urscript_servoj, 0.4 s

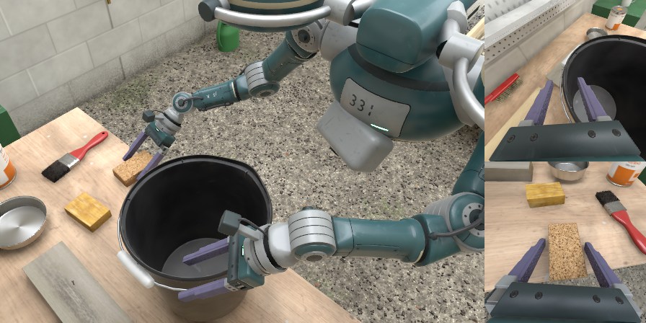R joints -6 31 35 59 -107 37 -60, 331 -529 21, 76 -17 -63, -22 -97 0, 80. L joints 73 10 -67 61 -108 48 -5, 530 -67 263, 47 -62 -63, -77 -64 5, 50. Torso joints 705. Camera 711 200 877, -51 -44 -73, -66 75 1
servoj([-0.0992, 0.5334, 0.6065, 1.0242, -1.8594, 0.6405, -1.0393]) # right
rq_move(0) # right
servoj([1.2726, 0.1675, -1.1680, 1.0639, -1.8838, 0.8363, -0.0859]) # left
rq_move(96) # left
set_torso([0.705])

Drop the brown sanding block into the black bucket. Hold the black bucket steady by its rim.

servoj([-0.1037, 0.5311, 0.6066, 1.0309, -1.8630, 0.6370, -1.0312]) # right
rq_move(128) # right
servoj([1.2735, 0.1690, -1.1703, 1.0702, -1.8910, 0.8366, -0.0731]) # left
rq_move(218) # left
